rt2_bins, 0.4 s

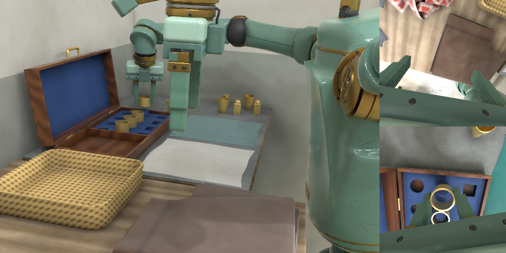R 635 -370 75, 3 -17 -99, -98 -20 0, 38. L 396 386 259, 0 0 -100, 0 -100 0, 110. Base. Camera 317 954 411, 12 -95 -29, -99 -14 5

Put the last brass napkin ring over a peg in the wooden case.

0 129 128 122 128 128 128 179 128 128 128 128 128 128 0 128 128 128
